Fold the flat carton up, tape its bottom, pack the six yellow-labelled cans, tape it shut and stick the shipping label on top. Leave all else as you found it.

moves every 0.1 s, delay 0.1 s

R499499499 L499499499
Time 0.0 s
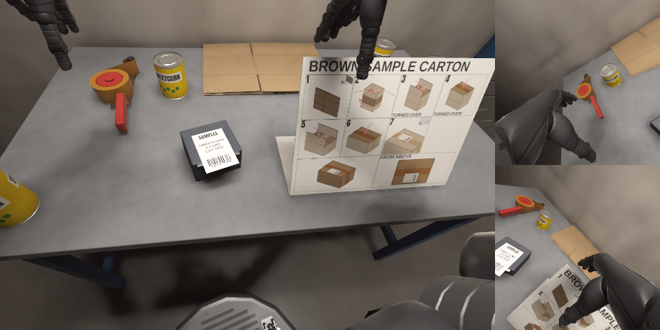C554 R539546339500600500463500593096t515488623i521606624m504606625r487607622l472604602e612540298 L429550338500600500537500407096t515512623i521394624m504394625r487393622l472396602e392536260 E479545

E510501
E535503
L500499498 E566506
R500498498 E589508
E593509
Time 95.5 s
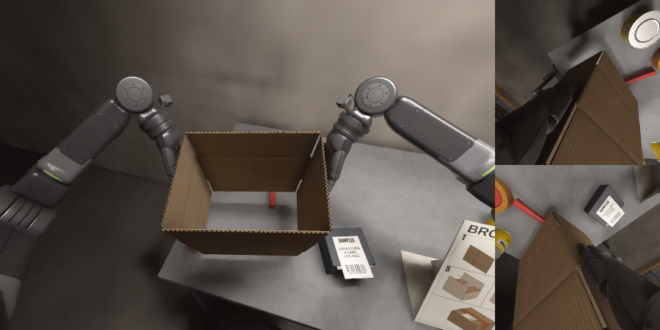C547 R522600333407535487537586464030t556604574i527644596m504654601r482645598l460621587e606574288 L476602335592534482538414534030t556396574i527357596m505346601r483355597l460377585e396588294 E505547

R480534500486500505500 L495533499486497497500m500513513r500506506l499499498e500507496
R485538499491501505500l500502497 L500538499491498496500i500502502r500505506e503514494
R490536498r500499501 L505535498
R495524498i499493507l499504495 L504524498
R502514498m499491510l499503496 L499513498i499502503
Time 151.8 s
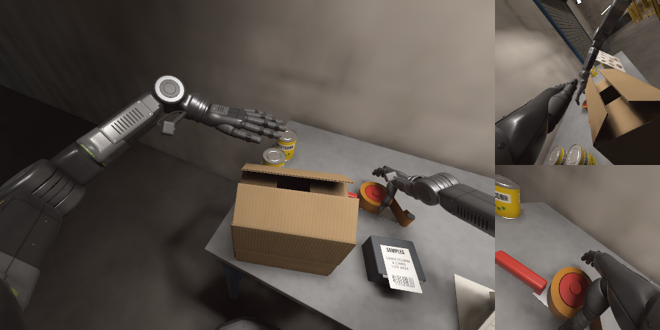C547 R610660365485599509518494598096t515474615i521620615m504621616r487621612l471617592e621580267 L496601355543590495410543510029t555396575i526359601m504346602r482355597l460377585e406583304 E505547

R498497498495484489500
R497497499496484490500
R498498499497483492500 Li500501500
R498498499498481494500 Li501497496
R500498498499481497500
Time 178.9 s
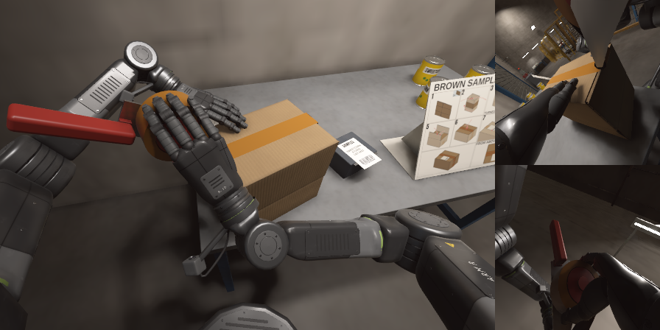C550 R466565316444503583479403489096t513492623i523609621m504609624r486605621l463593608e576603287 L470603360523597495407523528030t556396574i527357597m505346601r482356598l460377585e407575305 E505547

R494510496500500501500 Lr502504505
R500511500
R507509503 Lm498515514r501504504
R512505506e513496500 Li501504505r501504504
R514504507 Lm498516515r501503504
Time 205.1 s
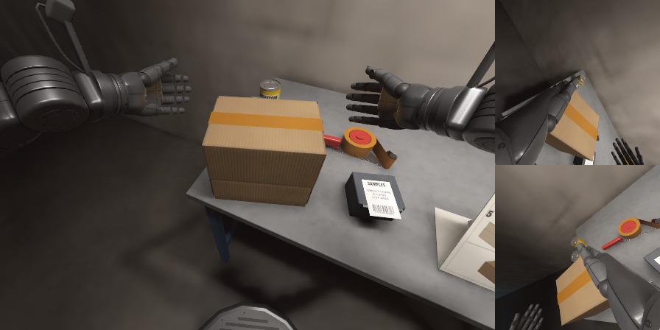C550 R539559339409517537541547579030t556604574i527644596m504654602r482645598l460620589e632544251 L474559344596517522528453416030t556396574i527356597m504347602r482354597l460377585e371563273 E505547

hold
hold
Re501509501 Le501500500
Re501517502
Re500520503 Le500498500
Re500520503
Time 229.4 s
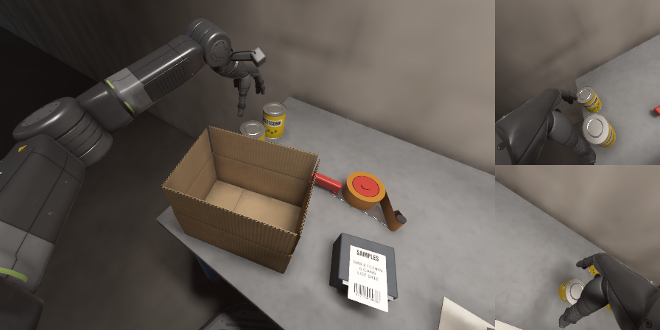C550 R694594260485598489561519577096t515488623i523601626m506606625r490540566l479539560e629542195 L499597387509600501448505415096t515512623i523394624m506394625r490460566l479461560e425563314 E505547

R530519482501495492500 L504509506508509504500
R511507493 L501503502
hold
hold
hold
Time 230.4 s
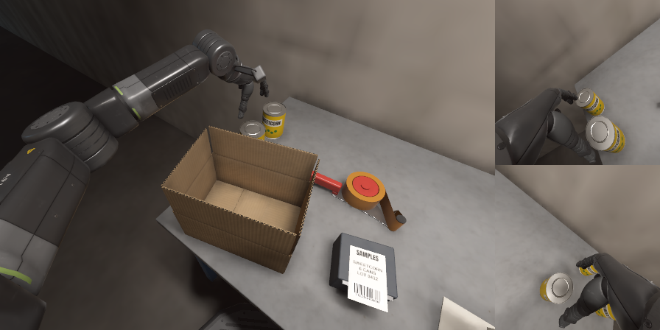C550 R702600256492599489559514580096t515488623i523601626m506606625r490540566l479539560e630545197 L500599389505600507441509420096t515512623i523394624m506394625r490460566l479461560e426565314 E505547

hold
hold
hold
R500519500 L499519498
R501538500 L498539497
R500548500 L498551497
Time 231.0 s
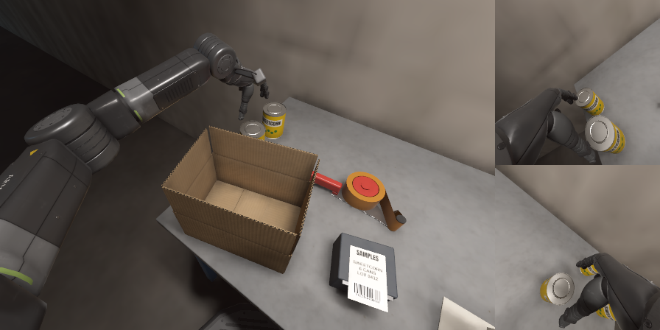C550 R702607257492599489559514580096t515488623i523601626m506606625r490540566l479539560e630546198 L500607389505600507441509420096t515512623i523394624m506394625r490460566l479461560e426569313 E505547

R500542500 L499543499500500500500
R499532499 L499534500e503513498
R499523499 L499524500
R498516500 L499517500
R499513500 L499514499
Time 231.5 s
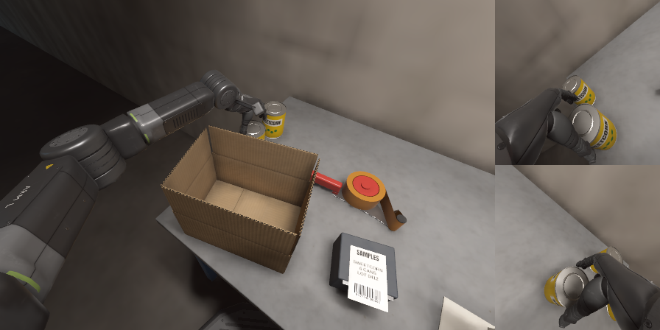C550 R702623256492599489559514580096t515488623i523601626m506606625r490540566l479539560e631549200 L500622389505600507441509420096t515512623i523394624m506394625r490460566l479461560e426575312 E505547

R499508500 L499509499
Ri500505498
hold
Ri500506498
Ri501505498
Ri500503499
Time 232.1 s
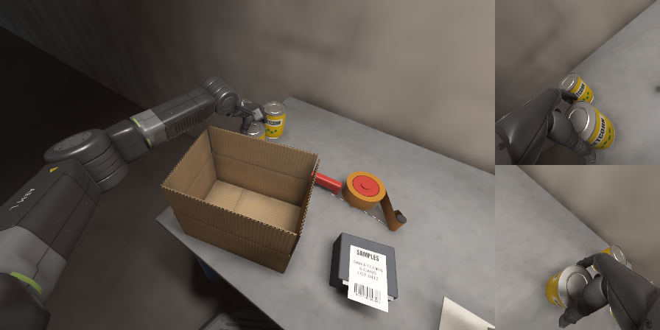C550 R702625257492599489559514580096t515488623i523604625m506606625r490540566l479539560e632550201 L500625389505600507441509420096t515512623i523394624m506394625r490460566l479461560e427577311 E505547

Ri500501500
R498498499
hold
hold
hold
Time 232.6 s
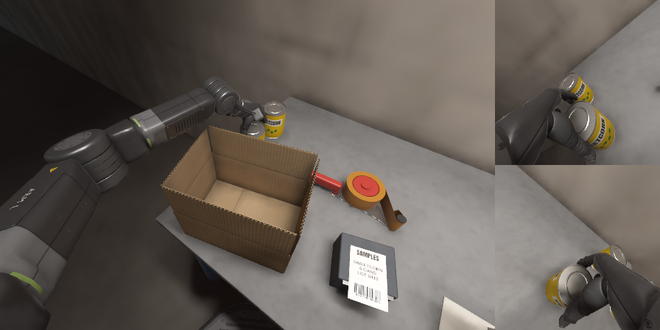C550 R702625256492599489559514580096t515488623i524606624m506606625r490540566l479539560e631550201 L500625389505600507441509420096t515512623i523394624m506394625r490460566l479461560e427577311 E505547

Rt500503501i500494501m500497500 Lt500494502i500507502m500503500
Rt500508501i500489501m500492500 L499500500t500489501i500513501m500509500
Rt500512501i500486501m500488500 Lt500485501i500515501m500512500
Rt500511501i500490500m500488500 Li500510500m500512500
Rt500502500i500499500m501500500 Lt500501500i500499500m500500501
Rt500512502i500495501m500498500r500500498l500500498 Lt501489502i500505501m500502500r500500498l500500499
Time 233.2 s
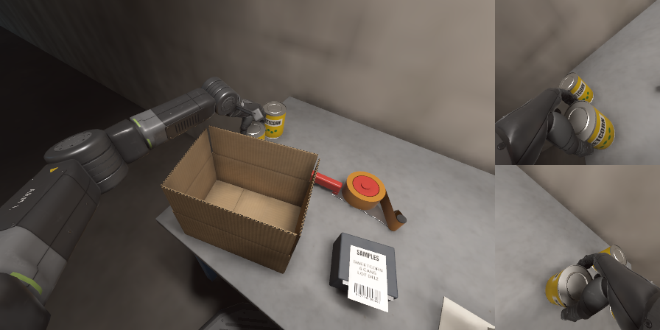C550 R702625256492599489559514580083t515497624i524595625m506595625r490540566l479539560e631550201 L500625389505600507441509420081t515502624i524406625m506406625r490460566l479461560e427577311 E505547

Rt501525502i499489502m500492500r500500497 Lt501477502i499511501m500507500r500500497l501500497
R498498500t501531501i499484502m500487500l501500497 Lt502468500i499515501m500514499
Rt501528501r500500497 Li499516501r500500497
Rt501529499i499480500m500484499r500500497l501501497 Lt502469498i499518500m500514499r500500497l501500497
R499497501 L500497500
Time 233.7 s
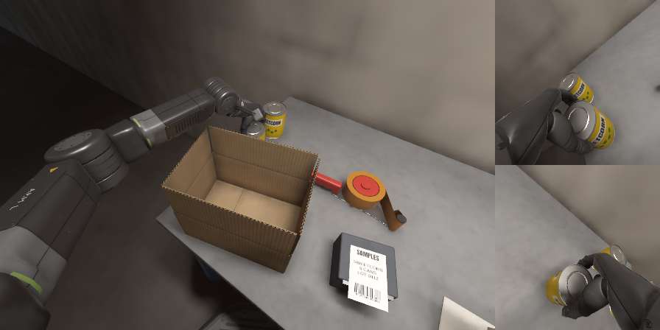C550 R702625256492599489559513580080t515501625i524596626m506596625r490540563l479539557e632550201 L500625389505600507441509420079t515500625i524406626m506406626r490460563l479461557e427577312 E505547

R499487500r500500497l500500498 L500487500t502468498r500500497
R499474500t502529499l500500498 L500474500r500499497l500500498
R499455499r500501497l500500498 L499454500
R497441500 L497442499
R492435505500499501500l500501498 L495437498r500499498l500499498
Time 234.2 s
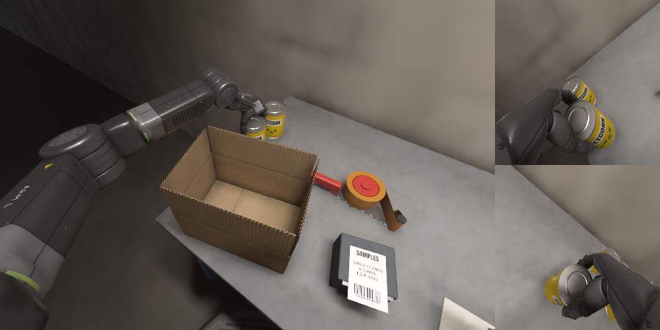C550 R702617256492599489559514580080t515501625i524595625m506595625r490540559l479540553e630548198 L500617388505600507441508420079t515500625i524407625m506406626r490459559l479461553e425573312 E505547

R484438512501498503500 L493443498e497471504
R470450525501495506500r500501499e501497502 L488460497499499500500e493479502
R457462536501493507500 L483475496499499499500r499499499l500499499e488487499
R446471541500491508500 L478486495498499499500
R442474539500491509500r499501499l500501499 L477487495499499499500
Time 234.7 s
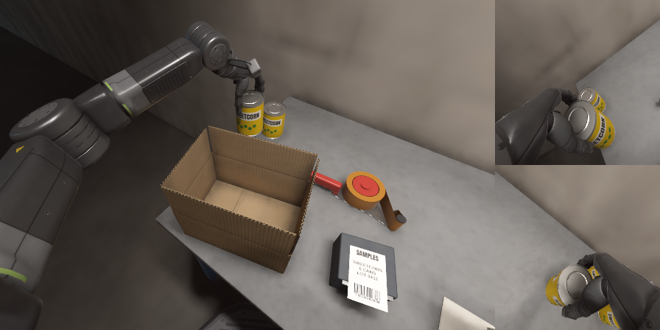C550 R692592265487598489553517583079t515501625i524595625m506595625r490542557l478541551e629544197 L496595388505600507442508419079t515500625i524407625m506406626r490458557l478460551e421563313 E505547

R440477536500491509500 L477487494499498499500
R439478535500491509500 L477487493
R438479532499490508500 L477486493499499499500
R437479531499490507500 L476486493499499499500
R435480531499490507500 L476486493499499498500
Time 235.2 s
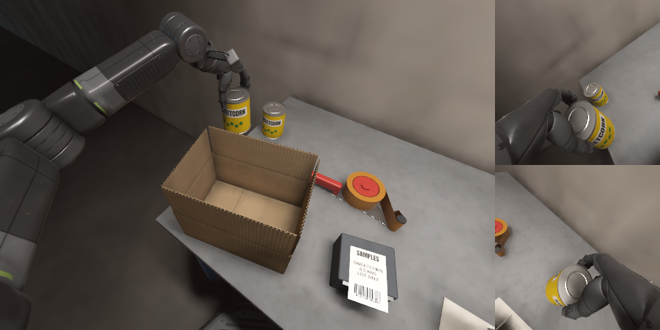C550 R660581284475595484535524590079t515501625i524595625m506595625r490542556l478542551e631544201 L485590385507600505444508418079t515500625i524407625m506406626r490458556l478459551e411562309 E505547

R434481530499490506500e507509523 L476486492499499499500
R433482528498490505500e507511526 L476486492499498499500
R433482527498490504500e508514532 L476485491
R432482526498490504500 L475485491
R432482525499490503500 L475485491500499499500
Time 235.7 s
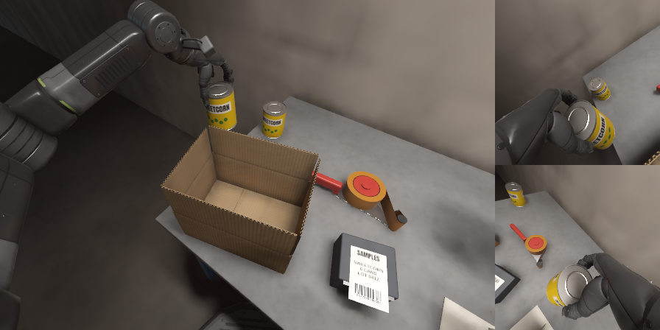C550 R627573298471593476517529594079t515501625i524595625m506595625r490542556l478542551e635549215 L474584381508600504446508416079t515500625i524407625m506406626r490458556l478459551e402560305 E505547

R432484523498491502500 L475486491
R431484522499491501500 L475486490
R430485521499491500500 L475485490500499500500e483494489
R429485521499491499500 L475485490e483492489
R428486519499491499500i497480501r500501500 L476484489500499500500
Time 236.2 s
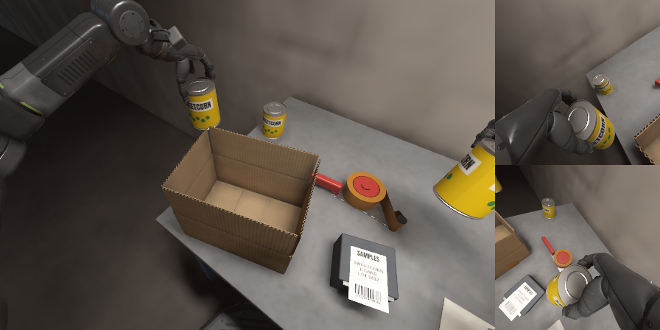C550 R598568308473592471504531595079t515501625i524595625m506595625r490542556l478542551e635554235 L464580377509600504447508416079t515500625i524407625m506406626r490458556l478459551e395559301 E505547

R429486518500491498500 L475486489500499500500
R428487516501492498500e474496563 L475485488
R428487515501492497500e471487558 L475485488
R427489514502492497500e468481553 L476484487500499500500
R427489512502492496500e464473549 L476485487
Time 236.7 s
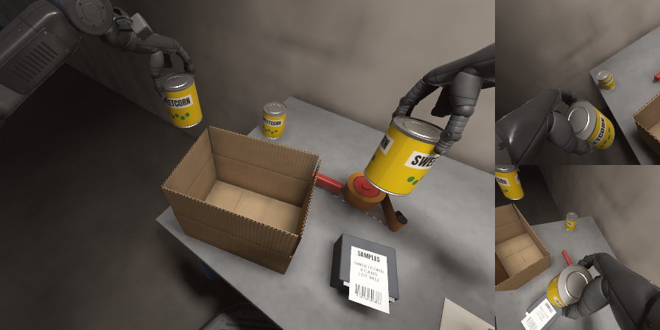C550 R560562318483593467490532594079t515501625i523595625m505595625r490543556l478542551e621551272 L451573372509599505448509415079t515500625i524407625m506406626r490458556l478459551e386556293 E505547

R428490511503493496500e460472545 L477485487501499500500
R428490510504494496500e454476544 L477485487
R427492508505494496500e448480542 L477485487501499501500
R427493505505494496500e445483538 L477486486
R427494501506494497500e443483532 L478485486501499502500
